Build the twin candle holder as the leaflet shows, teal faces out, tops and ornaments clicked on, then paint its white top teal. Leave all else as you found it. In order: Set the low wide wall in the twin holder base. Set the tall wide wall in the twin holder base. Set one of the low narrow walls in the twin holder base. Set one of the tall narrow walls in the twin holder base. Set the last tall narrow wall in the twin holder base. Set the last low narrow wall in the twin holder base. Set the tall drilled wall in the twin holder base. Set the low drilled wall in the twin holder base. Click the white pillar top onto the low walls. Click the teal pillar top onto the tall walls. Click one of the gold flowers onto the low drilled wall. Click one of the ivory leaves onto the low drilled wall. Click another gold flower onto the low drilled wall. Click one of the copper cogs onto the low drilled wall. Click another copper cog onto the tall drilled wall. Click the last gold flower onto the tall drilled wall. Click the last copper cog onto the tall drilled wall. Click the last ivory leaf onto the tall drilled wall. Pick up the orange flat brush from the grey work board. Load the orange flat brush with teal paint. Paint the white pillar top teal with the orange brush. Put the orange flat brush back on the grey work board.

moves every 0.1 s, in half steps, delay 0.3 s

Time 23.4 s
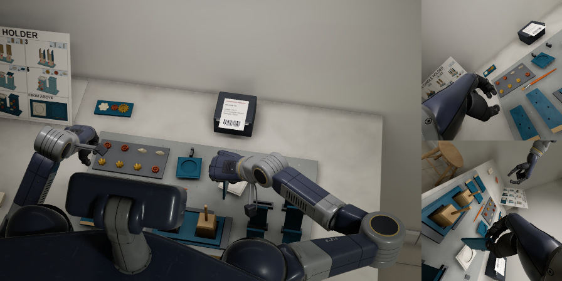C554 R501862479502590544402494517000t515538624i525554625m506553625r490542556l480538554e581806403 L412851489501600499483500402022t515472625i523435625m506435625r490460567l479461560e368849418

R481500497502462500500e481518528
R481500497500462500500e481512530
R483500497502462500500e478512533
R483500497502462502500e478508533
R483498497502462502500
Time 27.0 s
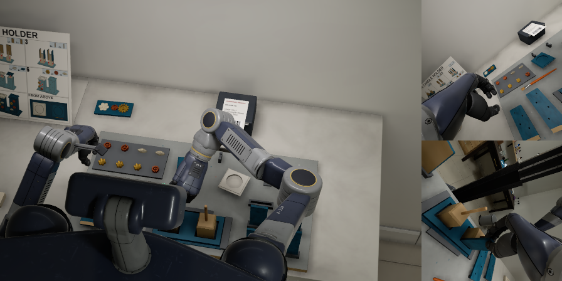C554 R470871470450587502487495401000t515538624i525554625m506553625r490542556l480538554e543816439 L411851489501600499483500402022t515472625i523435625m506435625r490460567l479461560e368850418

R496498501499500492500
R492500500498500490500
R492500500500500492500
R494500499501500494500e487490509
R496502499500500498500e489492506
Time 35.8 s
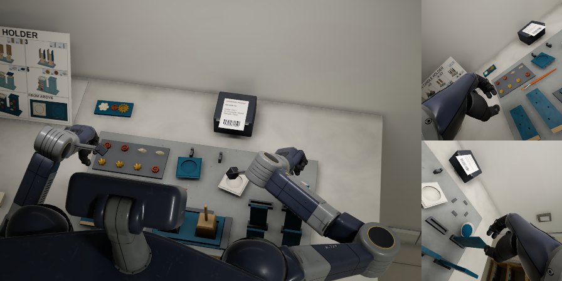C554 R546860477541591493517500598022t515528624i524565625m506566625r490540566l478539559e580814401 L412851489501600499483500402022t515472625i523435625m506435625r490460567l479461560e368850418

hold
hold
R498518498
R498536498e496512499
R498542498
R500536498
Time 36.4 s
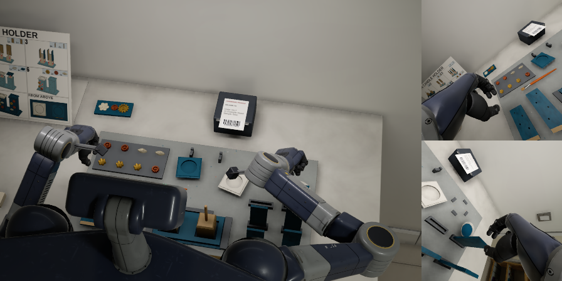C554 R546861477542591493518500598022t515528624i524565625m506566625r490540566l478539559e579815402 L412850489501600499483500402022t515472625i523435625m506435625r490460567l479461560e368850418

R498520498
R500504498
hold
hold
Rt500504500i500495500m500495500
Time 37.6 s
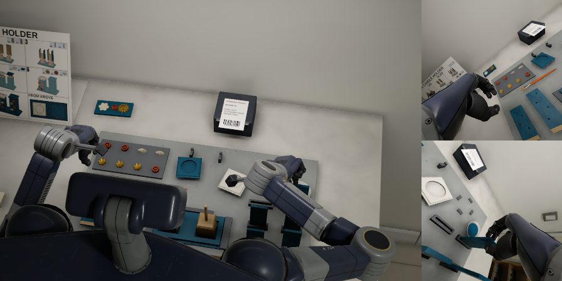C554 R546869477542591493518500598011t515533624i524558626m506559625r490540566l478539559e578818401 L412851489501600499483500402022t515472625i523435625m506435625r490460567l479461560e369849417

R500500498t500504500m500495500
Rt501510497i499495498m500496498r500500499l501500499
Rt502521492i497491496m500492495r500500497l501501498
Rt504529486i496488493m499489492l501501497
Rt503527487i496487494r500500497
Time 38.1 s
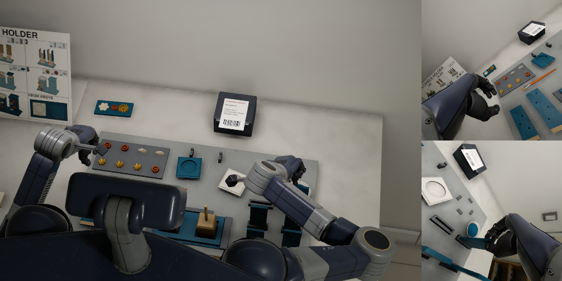C554 R546869477542591493518500598003t515535625i524553626m506552626r490540566l478539559e578818401 L412850489501600499483500402022t515472625i523435625m506435625r490460567l479461560e369849417

Rt503528488i497485494m498486493r500500497l501500498
Rt504527488i497484494l500500498
Rr500500497l500500498
hold
Ri498486494l502498501
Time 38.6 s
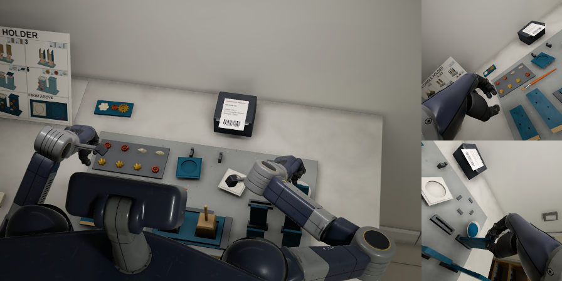C554 R546869477542591493518500598000t515537624i524552626m509552625r490540561l479540556e578818401 L412851489501600499483500402022t515472625i523435625m506435625r490460567l479461560e369849417

Rm496489494r500501499l502498501
Rl502498501
Rt502528487
Rr500500499
hold
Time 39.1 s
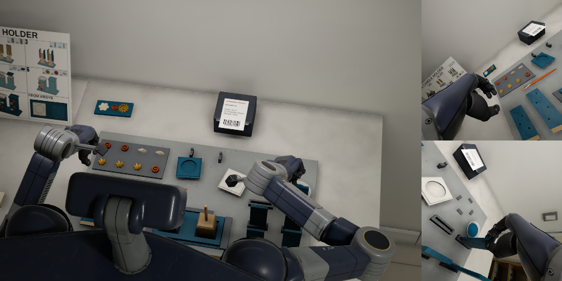C554 R546869477542591493518500598000t515537624i523552626m506552625r490540559l480538555e578818401 L412850489501600499483500402022t515472625i523435625m506435625r490460567l479461560e369849417

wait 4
R500482498
R500466498
R500464498
R500468498
R500480498
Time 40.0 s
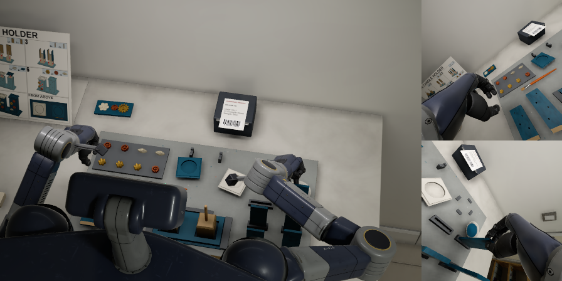C554 R546867477542591493518500598000t515537624i523552626m504552625r490540559l480537555e578818401 L412851489501600499483500402022t515472625i523435625m506435625r490460567l479461560e369849417

hold
hold
hold
R497496496500490500500e505490495
R493492495500480500500e512484486
R491488494502472502500e515484473
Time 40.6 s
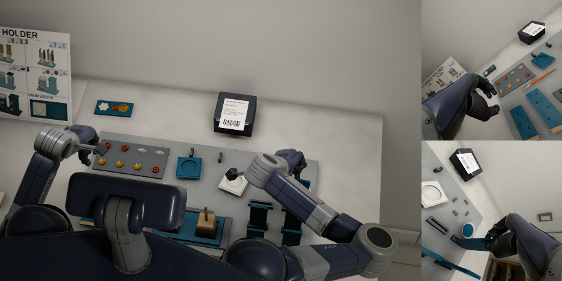C554 R546862477542591493518500598000t515537624i523552626m504552625r490540559l480537555e579816402 L412851489501600499483500402022t515472625i523435625m506435625r490460567l479461560e369849417

R489488494502466502500
R487488494502464502500
R485490495502462502500
R483492495500462502500
R483492495500462502500
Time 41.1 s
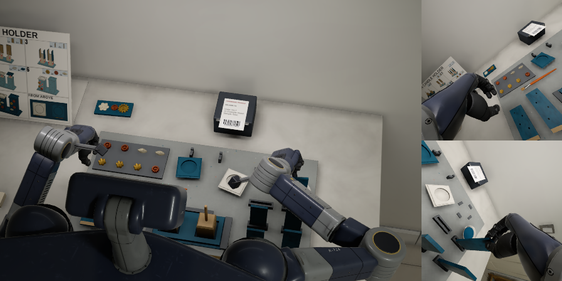C554 R544860476542591502497499600000t515537624i523552626m504552625r490540559l480537555e582812396 L412851489501600499483500402022t515472625i523435625m506435625r490460567l479461560e368850418

R481494495502462502500
R482496493502462502500e511474471
R482496493502462502500e510470476
R483494495502462502500e507470482
R483496495502462502500e508462486
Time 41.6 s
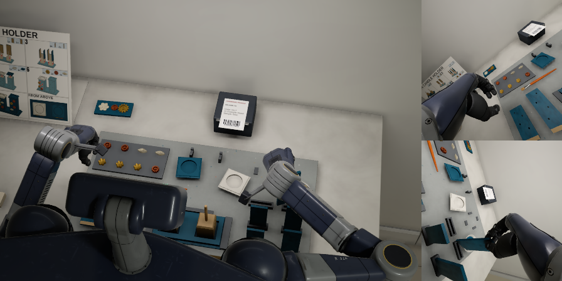C554 R539858476537591517462498593000t515537624i523552626m504552625r490540559l480537555e585809387 L412851489501600499483500402022t515472625i523435625m506435625r490460567l479461560e368849418

R483496495500462502500e507456493
R483498495500462502500e505458495
R483498497502462502500
R485498495502462502500
R485496495500462502500
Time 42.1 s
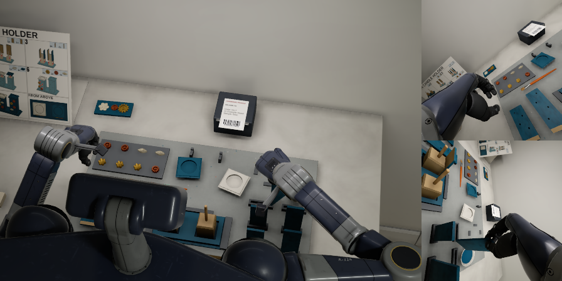C554 R534857476527591531431496573000t515537624i523552626m504552625r490540559l480537555e588799383 L412851489501600499483500402022t515472625i523435625m506435625r490460567l479461560e368850418

R483496495500462502500
R481498495502462502500
R481498496502462502500
R483498497502460502500
R483498497502460502500
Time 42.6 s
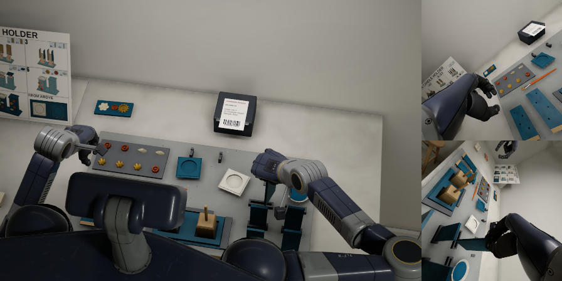C554 R529857475513591539410494544000t515537624i523552626m504552625r490540559l480537555e588795382 L412851489501600499483500402022t515472625i523435625m506435625r490460567l479461560e369849417

R481498495502462502500
R481498497502462500500
R483498497502462500500e492512534
R483500497500462500500e493506536
R483498497500462502500e489510539
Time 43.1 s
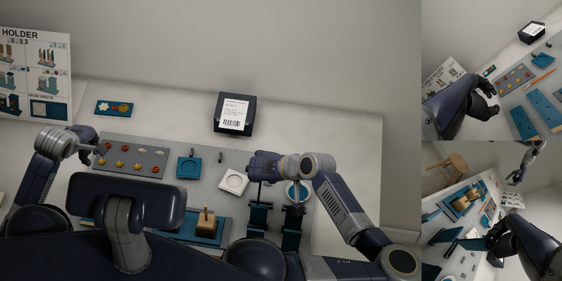C554 R524856475496590543401492509000t515537624i523552626m504552625r490540559l480537555e586807385 L412850489501600499483500402022t515472625i523435625m506435625r490460567l479461560e369849417

R483498497502462502500e487508541
R483500497502462500500
R483500497500462500500
R483500497500462502500
R483500497502464502500e482496546
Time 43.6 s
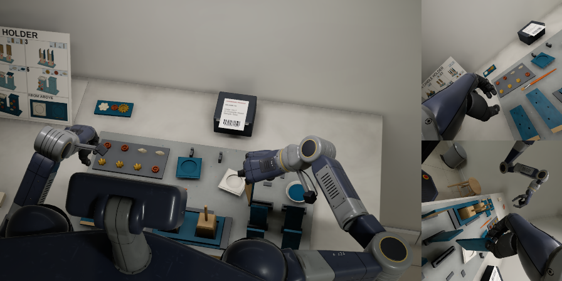C554 R519856474480589540404491472000t515537624i523552626m504552625r490540559l480537555e583810394 L412851489501600499483500402022t515472625i523435625m506435625r490460567l479461560e368850418

R481500497502464500500
R481498497502462500500
R483500497502462500500
R483500497500462502500
R483500497500462502500e471490548
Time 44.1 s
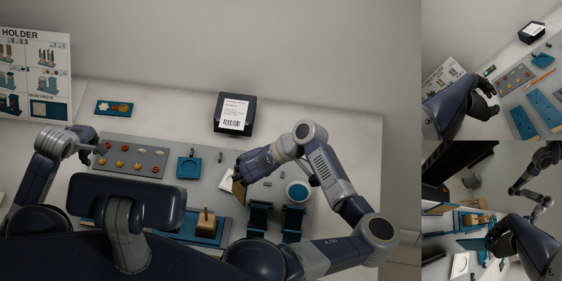C554 R513856474466589532420491440000t515537624i523552626m504552625r490540559l480537555e579810406 L412850489501600499483500402022t515472625i523435625m506435625r490460567l479461560e368850418

R481500497502462500500e469486549
R481500497502462500500e466488547
R481500497502462502500e464492546
R481500497502464502500e463490544
R483502495502464500500
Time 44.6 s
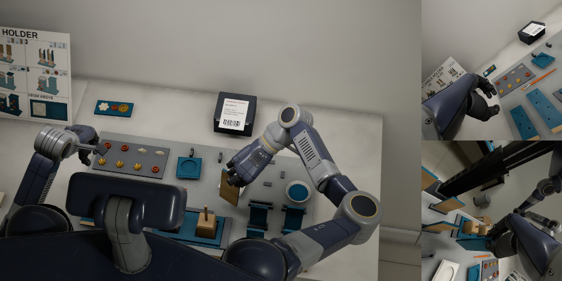C554 R508857473456588518447491415000t515537624i523552626m504552625r490540559l480537555e571808419 L412850489501600499483500402022t515472625i523435625m506435625r490460567l479461560e368849418

R480502494502464500500
R467506486500474500500
R457510478500486500500
R467516476
R484520481
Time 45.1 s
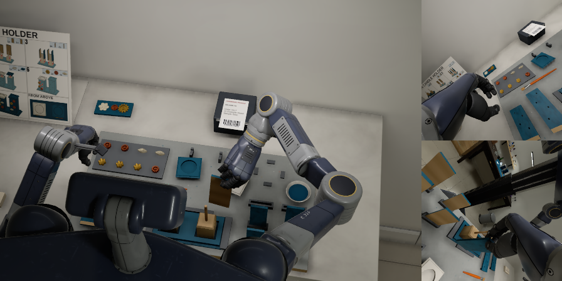C554 R503857472451587503480493402000t515537624i523552626m504552625r490540559l480537555e562806430 L412851489501600499483500402022t515472625i523435625m506435625r490460567l479461560e368850418

R495522485500500500500
R500522488e500508498
hold
R499502496
hold
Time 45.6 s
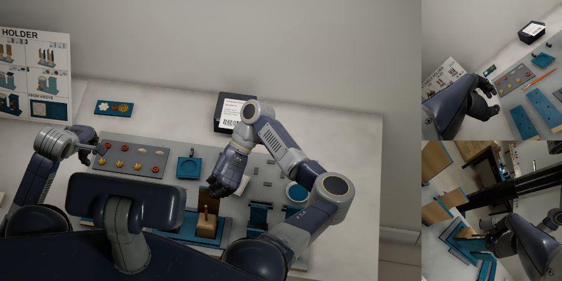C554 R496862467451587500486492401000t515537624i523552626m504552625r490540559l480537555e560810430 L411850489501600499483500402022t515472625i523435625m506435625r490460567l479461560e368850418

hold
hold
R501502494500498500500
R502506489498498500500
R502506489
R501506494
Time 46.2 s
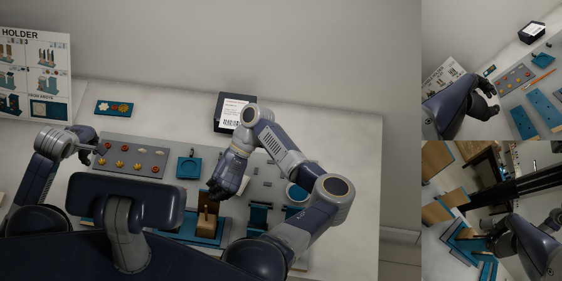C554 R496864466451587500487492401000t515537624i523552626m504552625r490540559l480537555e560810430 L411851489501600499483500402022t515472625i523435625m506435625r490460567l479461560e368849417

R500506498
R502506498
R506504499
R508500499
R502498500500498498500
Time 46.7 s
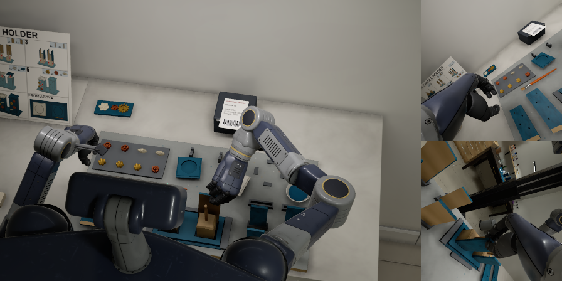C554 R496866465451587499487491401000t515537624i523552626m504552625r490540559l480537555e560812429 L412851489501600499483500402022t515472625i523435625m506435625r490460567l479461560e368849417

R494498499499498494500
R490500500500500490500
R490500500500500490500
R492500500499500494500
R494502499
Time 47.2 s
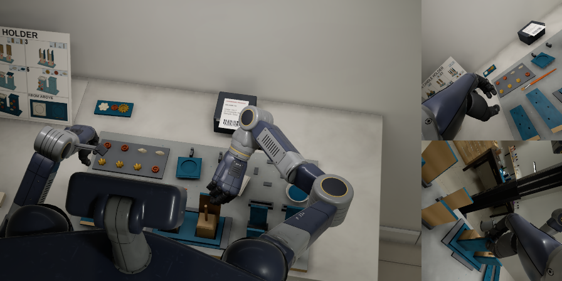C554 R496866465454589498488491401000t515537624i523552626m504552625r490540559l480537555e559812430 L412851489501600499483500402022t515472625i523435625m506435625r490460567l479461560e368849417

hold
R500500498
hold
hold
R499502496
R499504494502500500500e502496500
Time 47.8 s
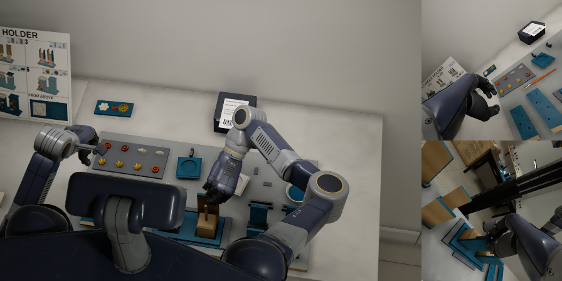C554 R494867466457590498487491401000t515537624i523552626m504552625r490540559l480537555e557811432 L412851489501600499483500402022t515472625i523435625m506435625r490460567l479461560e368849417

R499504494504500499500
R499504496
hold
hold
hold
Rt501514495i498493497m501494497l500500501
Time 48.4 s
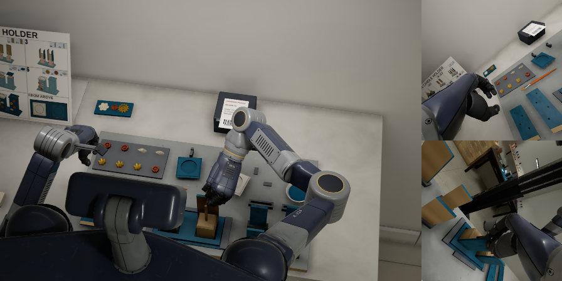C554 R494868465457590499487493401000t515537624i523552626m504552625r490540559l480537555e557811432 L412851489501600499483500402022t515472625i523435625m506435625r490460567l479461560e368850418

Rt499500500i500499500m500499500l500500501
Rt500498500i500501500m500501500l501500500
Rt500498500i500503500m499503500l501500500
Rt500497500i500504500m499504500
Rt500496500i500510500m500506500r500500502l500500501
Rt500497500i500506500m501505500r500499503
Rt501500500i500503499m503505500r500500505
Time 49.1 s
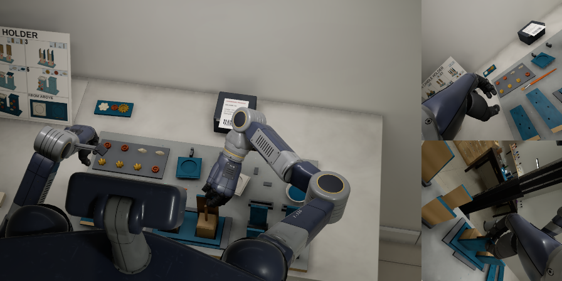C554 R494868465457590499487493401006t515534624i523555626m503555626r490540559l480537555e557811432 L412851489501600499483500402022t515472625i523435625m506435625r490460567l479461560e368850418

Rt500501500m503505500r500500504l500501501
Rm502504500r500501503
Rt500501500m501501500r500500502
Rm500499500r499500502l500500501
Rl500500501
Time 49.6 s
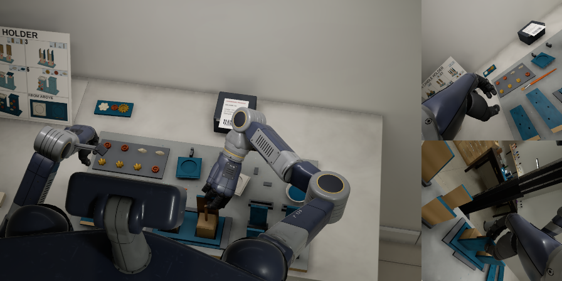C554 R494868465457590499487493401014t515532624i523561625m506562625r491540564l479538557e557811432 L412851489501600499483500402022t515472625i523435625m506435625r490460567l479461560e368850418

hold
R501492496l500501501
R501478496
R500468498l500501501
R500470498
R500480498
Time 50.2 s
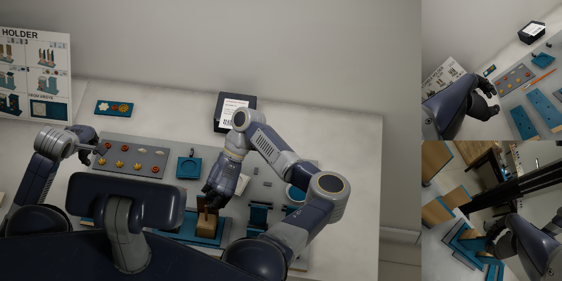C554 R494867465457590499487493401013t515533624i523561625m506561625r490540566l479538558e558811432 L411851489501600499483500402022t515472625i523435625m506435625r490460567l479461560e368850418

R500490498
hold
hold
R502500498
hold
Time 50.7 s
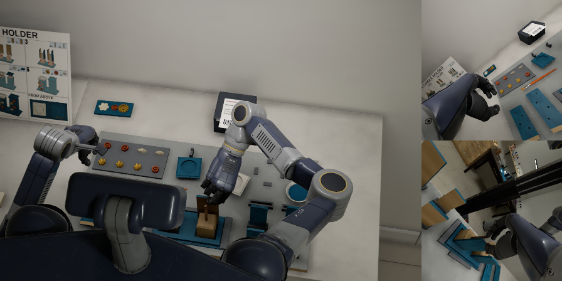C554 R494862465457590499487493401013t515533624i523561625m506561625r490540566l478539559e558808432 L412851489501600499483500402022t515472625i523435625m506435625r490460567l479461560e368850418

R502500498500502500500t500495500i500505500m500504500
R504498497498510500500e507498495
R506494497496518501500t500496500
R507492497494526499500
R509492494494534499500
R511492494494538501500e531508470
R511494496492536501500e531502468
R513496495492536500500
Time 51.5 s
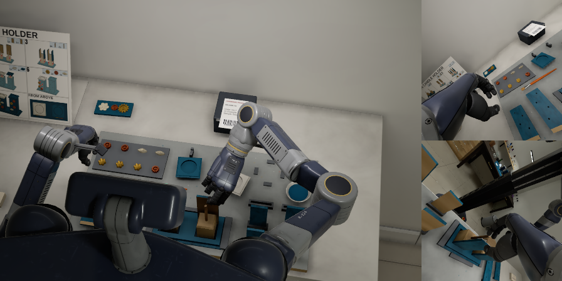C554 R495861465458591502475490404022t515528624i523565625m506565625r490540566l478539559e561809429 L411851489501600499483500402022t515472625i523435625m506435625r490460567l479461560e368849417

R513496495492538500500
R513498495492538501500
R513498495492536501500e525508461
R513498495492536501500e524504463
R511498496492536500500e523504461
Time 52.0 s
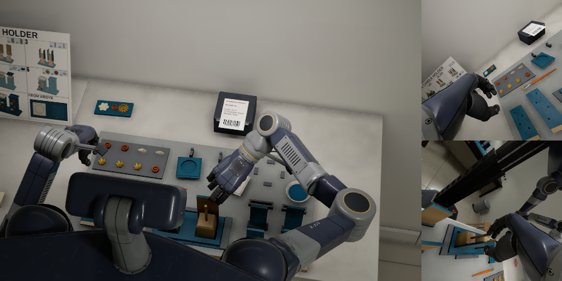C554 R498860465460591510443484420022t515528624i523566625m506565625r490540566l478539559e570811419 L412851489501600499483500402022t515472625i523435625m506435625r490460567l479461560e368850418

R511498496492536500500e521508459
R513498495492536501500e520506457
R513500495492538501500e518504458
R511500496492538500500
R511500496494536499500
